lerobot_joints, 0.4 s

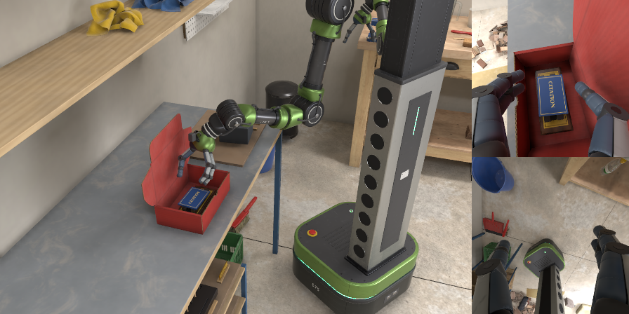R joints 39 27 92 45 -114 102, 534 -493 165, 4 -3 -100, -51 -86 0, 126, tips 0 -75 146, 12 74 147, -12 74 147. L joints 90 6 106 22 -65 92, 77 792 129, -32 62 -72, 93 36 -11, 79, tips 0 48 145, 12 -47 146, -12 -49 147. Torso joints 632. Base. Camera -1025 1384 1026, 68 -48 -55, -58 -81 -2
{"right_j1.pos": 38.7, "right_j2.pos": 27.1, "right_j3.pos": 91.6, "right_j4.pos": 44.6, "right_j5.pos": -114.5, "right_j6.pos": 102.1, "right_grip.pos": 100, "right_thumb_x.pos": 0.0, "right_thumb_y.pos": -74.8, "right_thumb_z.pos": 145.6, "right_index_x.pos": 11.5, "right_index_y.pos": 73.6, "right_index_z.pos": 146.7, "right_middle_x.pos": -11.5, "right_middle_y.pos": 73.6, "right_middle_z.pos": 146.7, "left_j1.pos": 89.7, "left_j2.pos": 5.9, "left_j3.pos": 105.9, "left_j4.pos": 22.3, "left_j5.pos": -64.8, "left_j6.pos": 92.2, "left_grip.pos": 63, "left_thumb_x.pos": 0.0, "left_thumb_y.pos": 48.4, "left_thumb_z.pos": 145.3, "left_index_x.pos": 11.5, "left_index_y.pos": -47.4, "left_index_z.pos": 146.0, "left_middle_x.pos": -11.5, "left_middle_y.pos": -48.7, "left_middle_z.pos": 146.6, "t1.pos": 632.1, "forward.pos": 0.0, "left.pos": 0.0, "turn_left.pos": 0.0}

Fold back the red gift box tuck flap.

{"right_j1.pos": 38.7, "right_j2.pos": 26.8, "right_j3.pos": 92.2, "right_j4.pos": 44.6, "right_j5.pos": -114.6, "right_j6.pos": 102.3, "right_grip.pos": 100, "right_thumb_x.pos": 0.0, "right_thumb_y.pos": -74.8, "right_thumb_z.pos": 145.6, "right_index_x.pos": 11.5, "right_index_y.pos": 73.6, "right_index_z.pos": 146.8, "right_middle_x.pos": -11.5, "right_middle_y.pos": 73.6, "right_middle_z.pos": 146.8, "left_j1.pos": 89.8, "left_j2.pos": 6.1, "left_j3.pos": 105.5, "left_j4.pos": 22.4, "left_j5.pos": -64.7, "left_j6.pos": 92.1, "left_grip.pos": 63, "left_thumb_x.pos": 0.0, "left_thumb_y.pos": 48.7, "left_thumb_z.pos": 145.2, "left_index_x.pos": 11.5, "left_index_y.pos": -47.7, "left_index_z.pos": 145.9, "left_middle_x.pos": -11.5, "left_middle_y.pos": -47.9, "left_middle_z.pos": 146.5, "t1.pos": 632.1, "forward.pos": -3.4, "left.pos": 8.2, "turn_left.pos": 0.7}
